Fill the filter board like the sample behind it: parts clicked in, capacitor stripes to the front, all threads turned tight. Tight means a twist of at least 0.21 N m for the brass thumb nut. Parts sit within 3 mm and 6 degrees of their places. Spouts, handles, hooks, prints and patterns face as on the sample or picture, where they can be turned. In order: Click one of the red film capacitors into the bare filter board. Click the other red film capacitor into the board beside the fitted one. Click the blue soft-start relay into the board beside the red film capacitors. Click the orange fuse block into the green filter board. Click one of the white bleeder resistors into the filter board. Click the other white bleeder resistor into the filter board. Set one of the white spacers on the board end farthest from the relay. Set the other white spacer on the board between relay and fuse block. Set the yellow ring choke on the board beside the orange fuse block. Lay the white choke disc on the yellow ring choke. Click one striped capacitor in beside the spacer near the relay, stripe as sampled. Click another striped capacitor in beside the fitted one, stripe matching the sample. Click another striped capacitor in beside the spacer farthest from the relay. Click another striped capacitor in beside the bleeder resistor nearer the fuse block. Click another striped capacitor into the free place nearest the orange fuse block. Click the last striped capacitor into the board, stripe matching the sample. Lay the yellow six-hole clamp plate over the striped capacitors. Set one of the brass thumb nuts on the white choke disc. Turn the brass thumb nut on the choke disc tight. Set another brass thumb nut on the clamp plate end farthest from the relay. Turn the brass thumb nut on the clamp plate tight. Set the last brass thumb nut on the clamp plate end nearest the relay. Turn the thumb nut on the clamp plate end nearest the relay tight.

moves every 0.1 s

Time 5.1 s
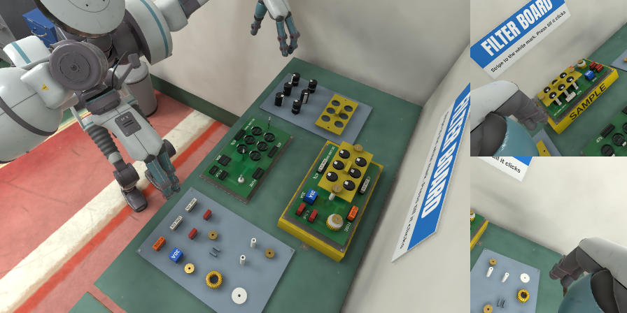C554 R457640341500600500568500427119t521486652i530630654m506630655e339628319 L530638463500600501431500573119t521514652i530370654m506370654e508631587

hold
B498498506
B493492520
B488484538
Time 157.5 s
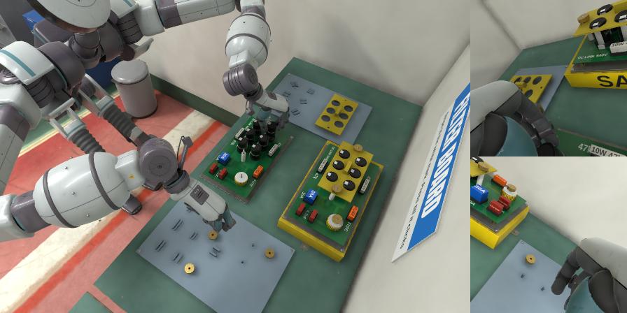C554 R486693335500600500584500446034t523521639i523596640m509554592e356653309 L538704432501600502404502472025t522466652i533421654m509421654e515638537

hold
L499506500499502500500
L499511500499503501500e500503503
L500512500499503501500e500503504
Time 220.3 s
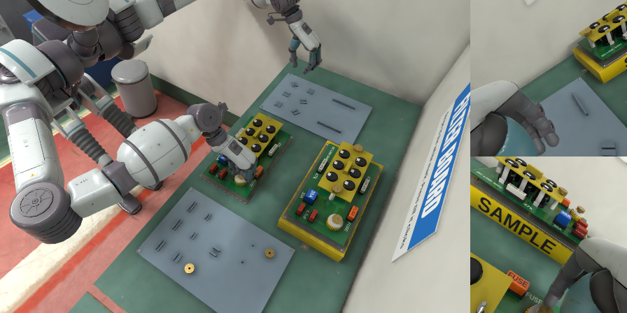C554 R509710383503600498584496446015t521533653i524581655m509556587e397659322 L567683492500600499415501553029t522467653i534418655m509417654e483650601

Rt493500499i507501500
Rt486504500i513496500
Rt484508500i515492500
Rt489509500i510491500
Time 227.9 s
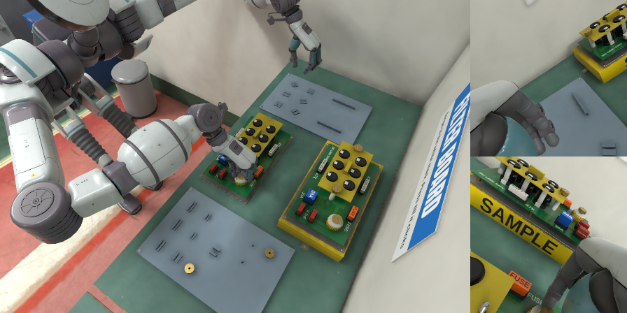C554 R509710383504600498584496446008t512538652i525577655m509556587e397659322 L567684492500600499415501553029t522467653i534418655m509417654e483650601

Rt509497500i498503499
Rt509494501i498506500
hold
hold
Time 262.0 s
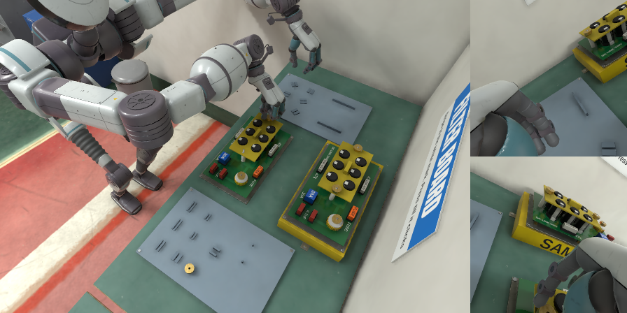C554 R535703443501600497560497420000t506547653i538572654m509555588e448639377 L567683492500600499415501553029t522467653i534418655m509417654e483650601

Rt513508499i495491497
Rt514508498i494491496
Rt514509497i493491495
Rt515511496i493490495
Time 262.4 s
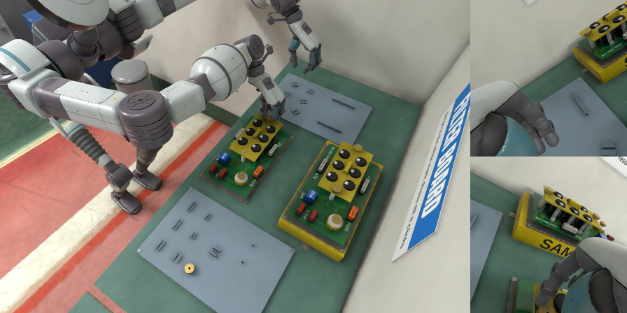C554 R535703443501600497560496420002t509543653i534575655m509555588e448639377 L567683492500600499415501553029t522467653i534418655m509417654e483650601

Rt514512496i493489495
Rt514514496i494488496
Rt513515495
Ri498486496
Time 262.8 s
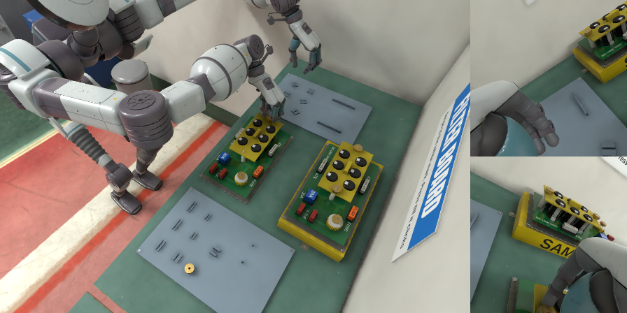C554 R535703443501600497560497420008t517539653i525580655m509555588e448639377 L567683492500600499415501553029t522467653i534418655m509417654e483650601

Rt504499499i498501499
Rt502496500i499504500
Rt500497500i501504500
Rt495499500i507501500
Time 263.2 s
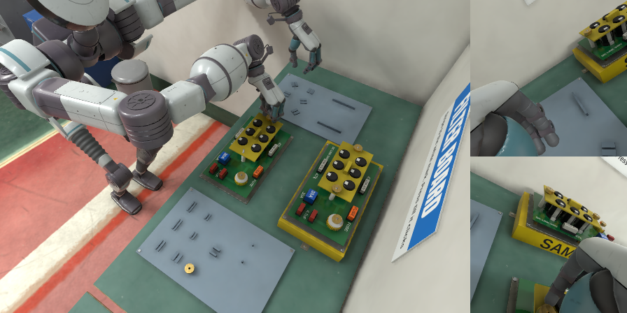C554 R535703443501600497560497420014t520535653i523584655m509555588e448639377 L567683492500600499415501553029t522467653i534418655m509417654e483650601

Rt487503500i512497500
Rt484508500i515493500
Rt488510500i511491500
Rt497510499i503491499
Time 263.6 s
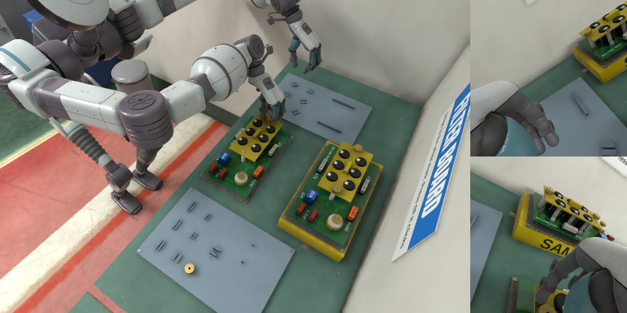C554 R535703443501600497560497420005t504541653i540578655m509555588e448639377 L567683492500600499415501553029t522467653i534418655m509417654e483650601

Rt507513498i496488497
Rt512514498i493486496
Rt514509500i494490497
Rt513509499
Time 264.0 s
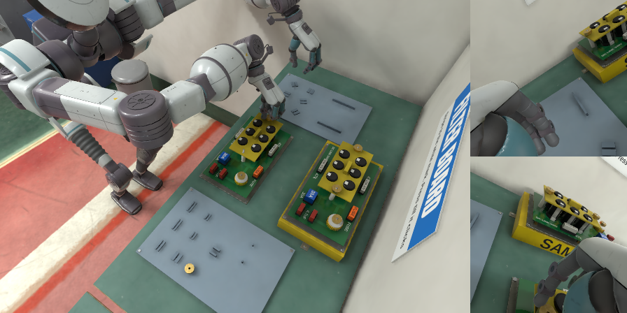C554 R535703443501600497560497420000t505546653i538573655m509555588e448639377 L567683492500600499415501553029t522467653i534418655m509417654e483650601

Rt513509498i494490496
Rt514510497i494490495
Rt515511496i493489495
Rt514512496i493488495
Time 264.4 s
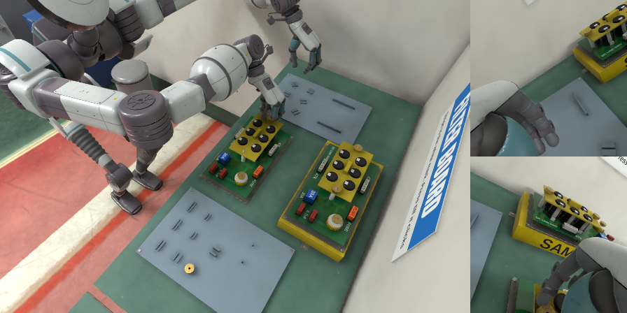C554 R535703443501600497560497420004t512541653i533577655m509555588e448639377 L567683492500600499415501553029t522467653i534418655m509417654e483650601

Rt513514495i494487495
Rt511515495i495487495
Rt510516495
Rt503500500i497501500
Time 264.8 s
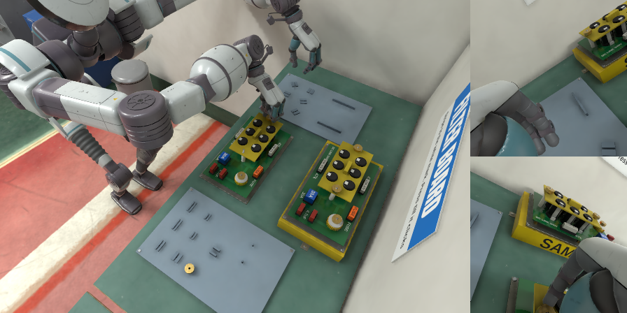C554 R535703443501600497560497420008t519539653i525580654m509555588e448639376 L567683492500600499415501553029t522467653i534418655m509417654e483650601

Rt501497499i499504500
Rt500496499i500504500
Rt496497500i504502500
Rt490501500i510499500
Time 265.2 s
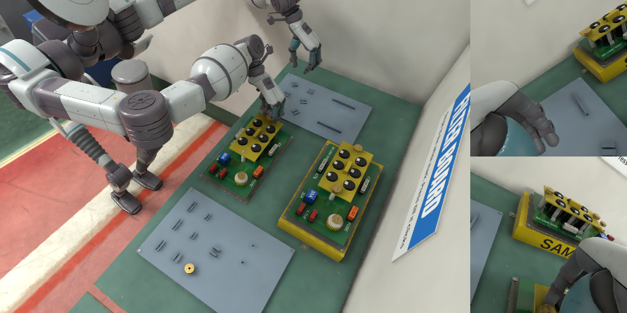C554 R535703444501600497560497420014t520535652i524584654m509555588e448639377 L567683492500600499415501553029t522467653i534418655m509417654e483650601

Rt485506500i515494500
Rt486509500i514492500
Rt493509500i507491500
Rt503511499i499489498
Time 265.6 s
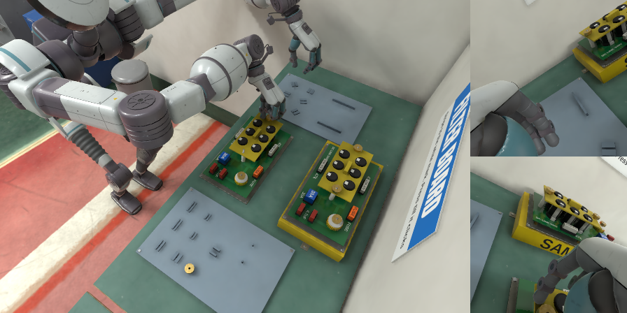C554 R535703443501600497560497420002t503543653i541576655m509555588e448639377 L567683492500600499415501553029t522467653i534418655m509417654e483650601

Rt510514498i493486496
Rt512513498i493487496
Rt512508500i494491497
Rt513508499i494491497
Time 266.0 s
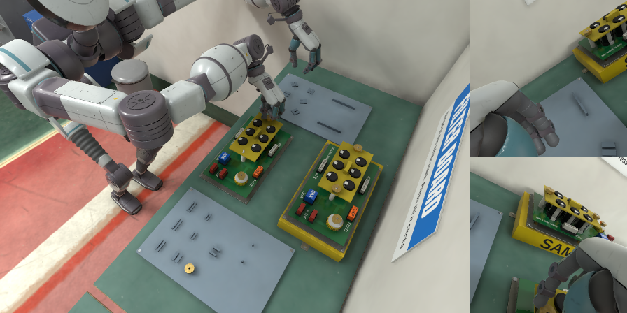C554 R535703444501600497560496420000t506546653i538572655m509555588e448639377 L567683492500600499415501553029t522467653i534418655m509417654e483650601

Rt514508498i494491496
R500501500t514510497i494491496
Rt514511496i493490495
Rt514512496i493489495
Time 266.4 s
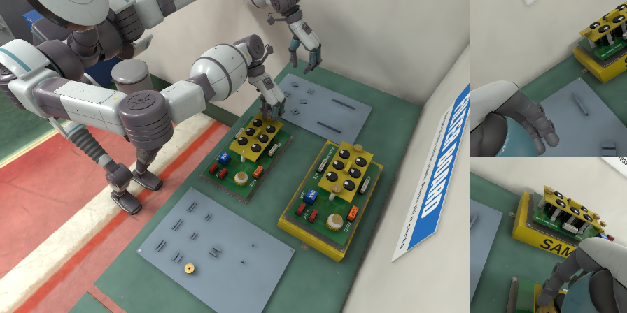C554 R535703443501600497560496420004t512542653i532577655m509555588e448639377 L567683492500600499415501553029t522467653i534418655m509417654e483650601

Rt513514495i494488495
Rt512515495
Ri499486496
Rt503498500i499502500
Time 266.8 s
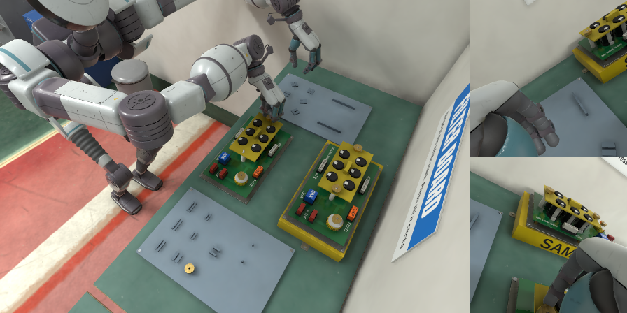C554 R535703443501600497560497420008t520539653i524580655m509555588e448639377 L567683492500600499415501553029t522467653i534418655m509417654e483650601

Rt501495500i499505500
Rt499496500i502504500
Rt492499500i507501500
Rt486504500i513496500
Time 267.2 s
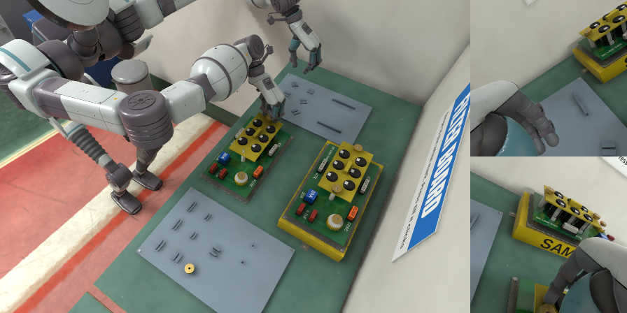C554 R535703444501600497560497420014t519535653i526584655m509555588e448639377 L567683492500600499415501553029t522467653i534418655m509417654e483650601

Rt484509500i515492500
Rt489510499i510491499
Rt499511499i502490499
Rt508513498i495488497
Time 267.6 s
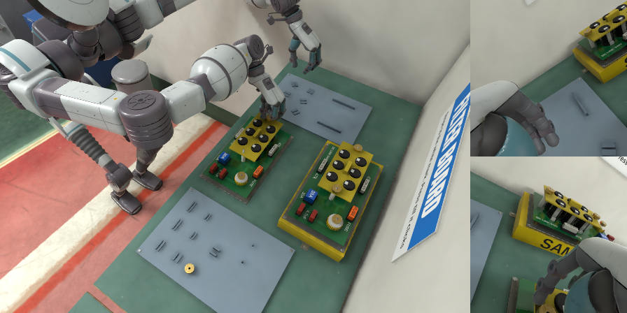C554 R535703443501600497560497420000t503545653i541574654m509555588e448639377 L567683492500600499415501553029t522467653i534418655m509417654e483650601

Rt512514498i493486496
Rt513509499i494490497
Rt513508499i494491497
Rt514508498i494491496
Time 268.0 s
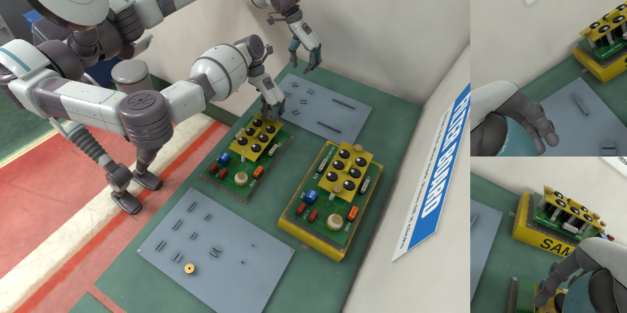C554 R535703443501600497560496420000t506546653i537573655m509555588e448639377 L567683492500600499415501553029t522467653i534418655m509417654e483650601

Rt515509498i494490496
Rt515510497i494490496
Rt515512496i493489495
Rt515513495i494488495
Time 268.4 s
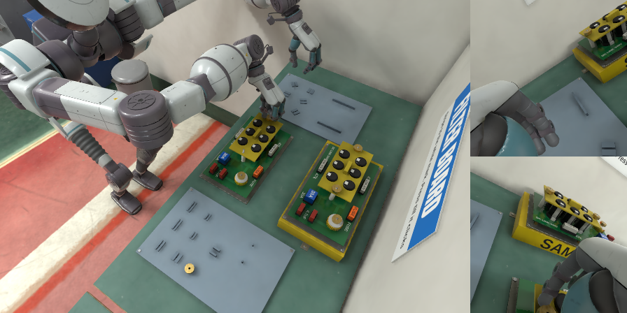C554 R535703443501600497560496420004t511541653i532577655m509555588e448639377 L567683492500600499415501553029t522467653i534418655m509417654e483650601

Ri495487495
Rt511516495
Rt504499500i497501500
Rt502497500i499504500
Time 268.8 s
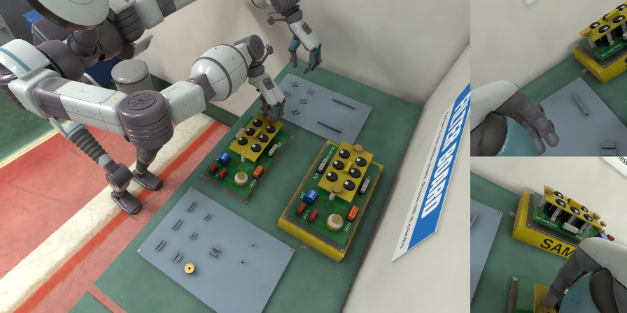C554 R535703443501600497560497420009t520538653i524581655m509555588e448639377 L567683492500600499415501553029t522467653i534418655m509417654e483650601

Rt500496500i500504500
Rt495498500i505502500
Rt488502500i511498500
Rt484507500i514493500
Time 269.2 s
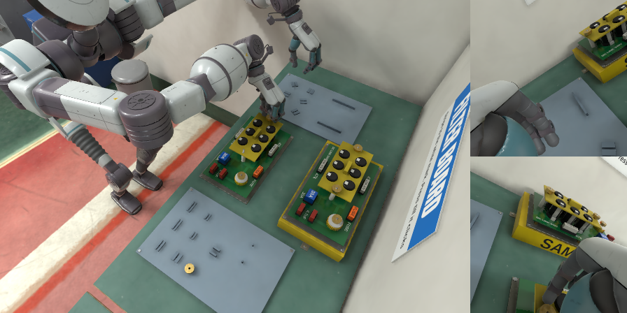C554 R535703443501600497560497420014t515535653i529584655m509555588e448639377 L567683492500600499415501553029t522467653i534418655m509417654e483650601

Rt486509499i512491499
Rt495510499i505491499
Rt505512499i498489498
Rt511514499i493487497
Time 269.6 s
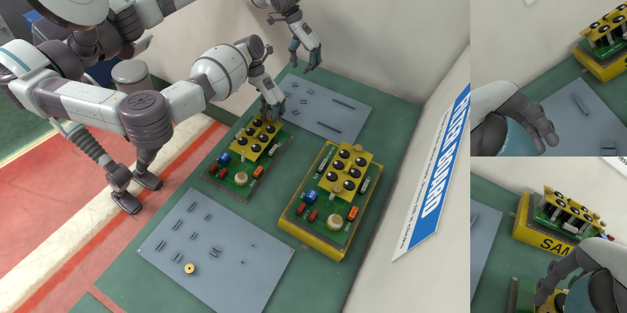C554 R535703443501600497560497420000t504546653i540573654m509555588e448639377 L567683492500600499415501553029t522467653i534418655m509417654e483650601

Rt514509500i494490497
Rt513508499
Rt514508498i495491496
Rt514509498i494491496
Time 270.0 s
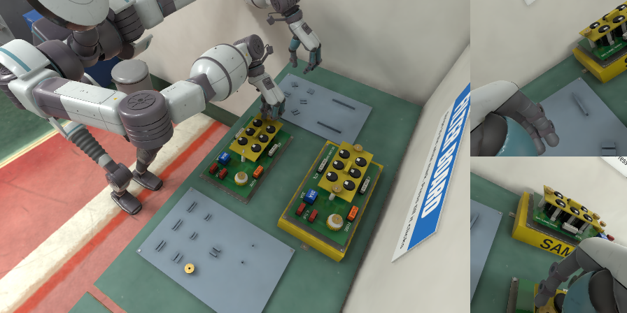C554 R535703443501600497560496420000t507546653i537573655m509555588e448639377 L567683492500600499415501553029t522467653i534418655m509417654e483650601

Rt515510497i493490495
Rt515511496i493489495
Rt515512496i493488496
Rt514514495i494487495
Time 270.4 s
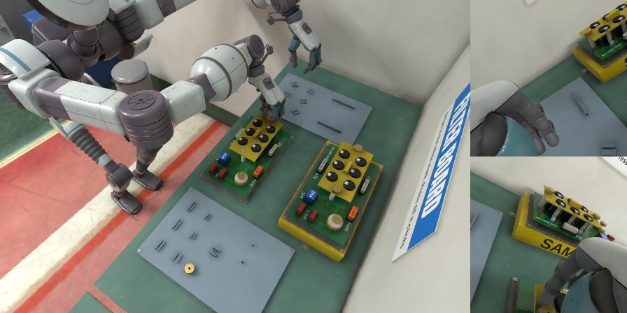C554 R535703443501600497560496420006t514540653i529578655m509555588e448639377 L567683492500600499415501553029t522467653i534418655m509417654e483650601

Rt512515495
Rt505500500i497501500
Rt502498500i499503500
Rt501496500i500504500
